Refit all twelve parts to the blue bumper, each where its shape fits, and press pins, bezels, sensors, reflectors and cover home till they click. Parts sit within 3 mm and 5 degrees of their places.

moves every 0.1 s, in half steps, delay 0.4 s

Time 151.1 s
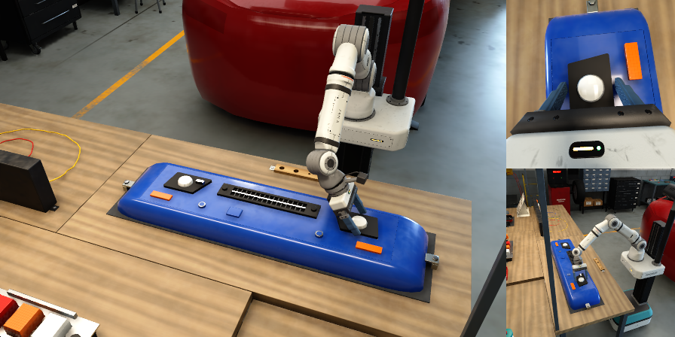C539 R576746487552583479463499407095e571639567

R501454513
R507444532
R510438556
R512436573
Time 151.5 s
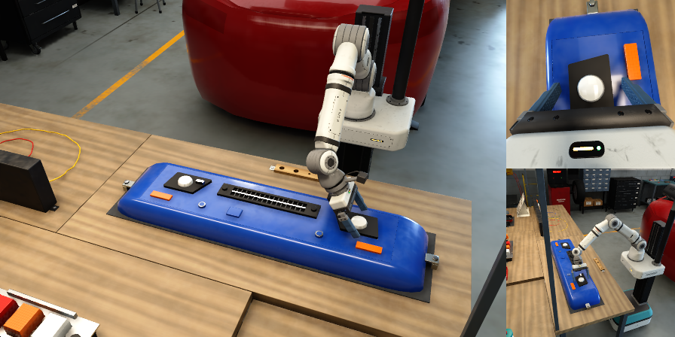C539 R576743487552583479463499407110e572637568

R514436581
R516442584
R515446586
R514456581
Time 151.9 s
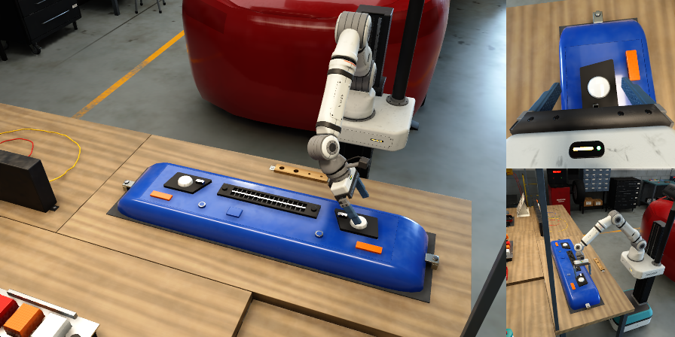C539 R577732495552583478463499407110e575626578

R512468573
R510484554
R507494534
R504500517
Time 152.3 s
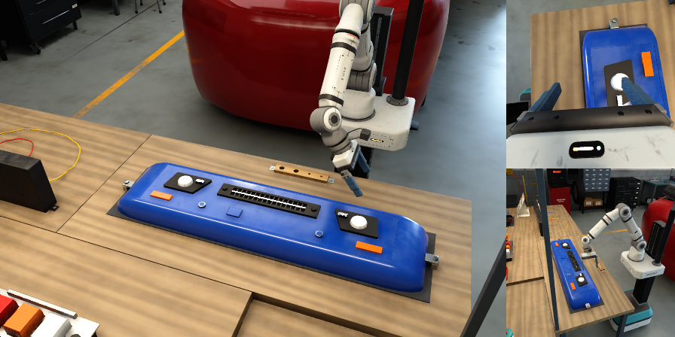C539 R580721511552583478463499407110e579615593

hold
R500500500
hold
hold
